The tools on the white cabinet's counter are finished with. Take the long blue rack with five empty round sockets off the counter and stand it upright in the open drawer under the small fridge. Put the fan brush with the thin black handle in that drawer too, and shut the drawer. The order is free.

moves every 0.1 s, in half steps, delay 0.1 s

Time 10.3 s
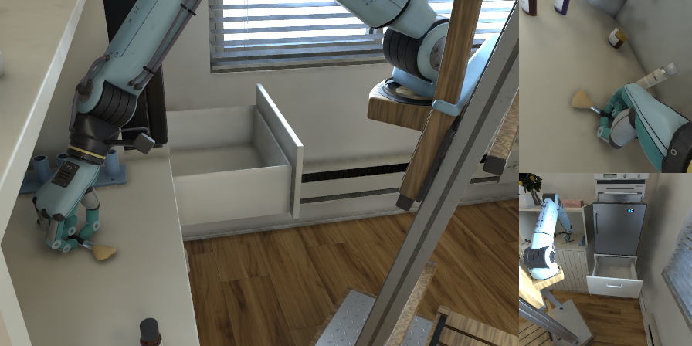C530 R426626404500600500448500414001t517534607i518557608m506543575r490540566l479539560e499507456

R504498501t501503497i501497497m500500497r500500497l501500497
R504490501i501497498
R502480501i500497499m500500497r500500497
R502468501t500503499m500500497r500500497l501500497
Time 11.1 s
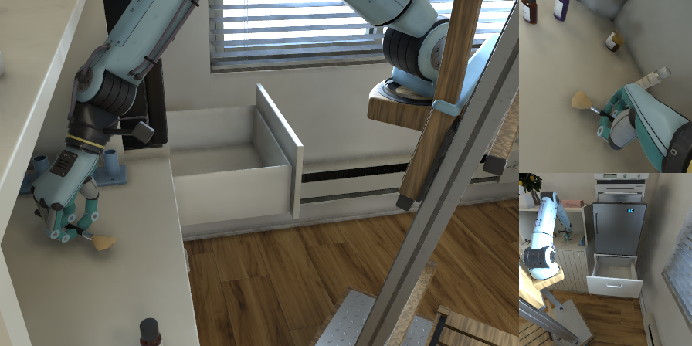C530 R426620404500600500448500414000t518535606i519556608m506544568r490540560l479539555e502503455

Rm500500497l500501498
hold
Rm500501498r499501499l500501499
hold
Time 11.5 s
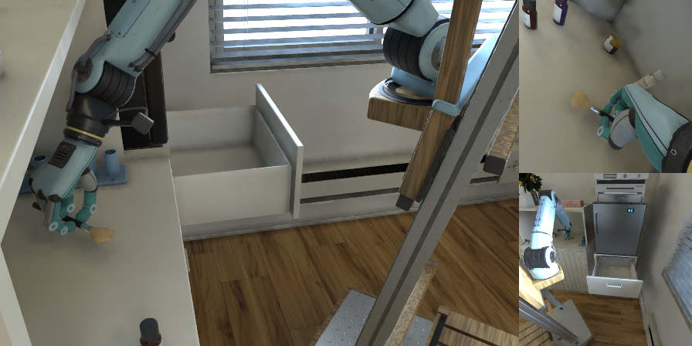C530 R426618404500600500448500414001t518535606i519556608m506544565r490541558l479541552e503502454

hold
R506486508502504501500
R512472519502508501500
R527456543502516501500
R542450569502524501500
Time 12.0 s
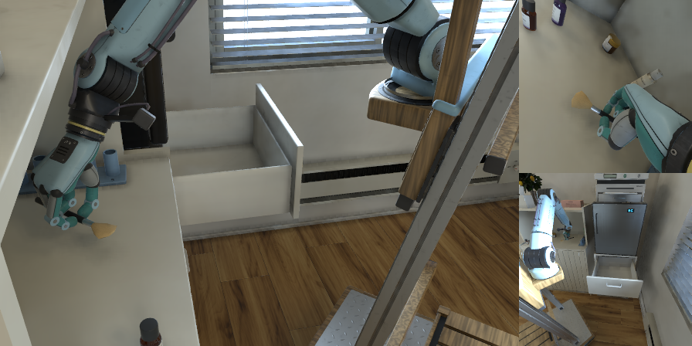C530 R427615407500600501445500417001t518535606i519556608m506545564r490541558l478541552e506498455

R555452593502532501500
R563458606504538499500
R566468616505540498500
R567474618503542497500
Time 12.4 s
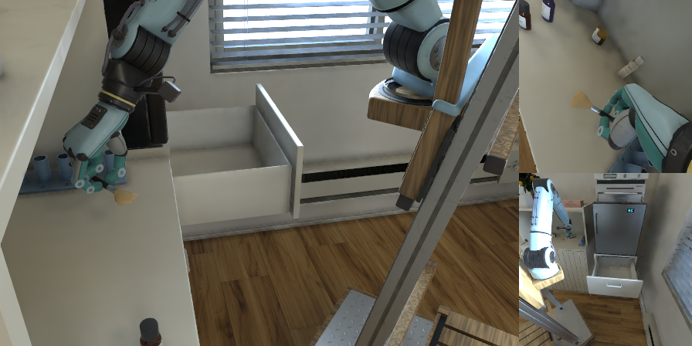C530 R437608424500600502429501430001t518535606i519556608m506545564r490541558l478541552e516486465

R566484622504544495500
R568492623502544494500
R566502622502544494500
R563510623502546494500
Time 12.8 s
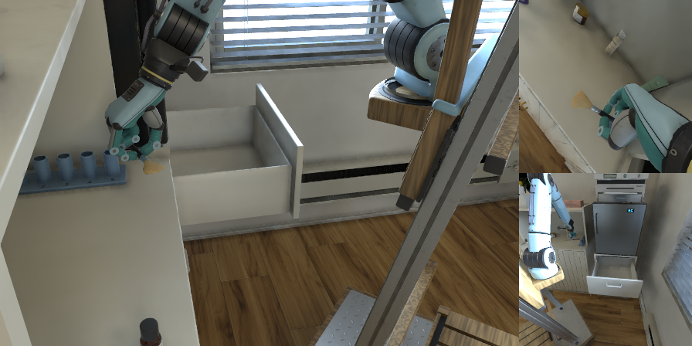C530 R448606444503600502414504450001t518535606i519556608m506545564r490541558l478541552e525477471

R559518624500546494500
R555524624500548494500e521492482
R550530621499548496500e506502477
R546536619499548496500t500503499i501496497r500501499e493510472
